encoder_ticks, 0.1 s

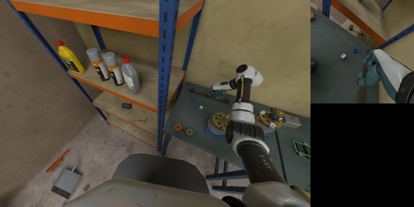R joints 51 19 61 49 -98 -66, 598 -307 68, 0 1 -100, 43 91 1, 16, tips 17 25 107, 17 69 108, 6 43 74, -10 40 66, -21 39 59. Torso joints 360. Base. Head 9 51. Camera 82 1 604, 60 10 -79, 15 -99 -1
2627,2268,2738,2609,933,1302,16,17,25,107,17,69,108,6,43,74,-10,40,66,-21,39,59,360,0,0,2048,2148,2625

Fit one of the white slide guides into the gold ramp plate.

2622,2262,2754,2602,929,1312,17,17,24,107,17,69,108,6,43,74,-10,40,65,-21,39,59,360,-1,34,2025,2148,2625
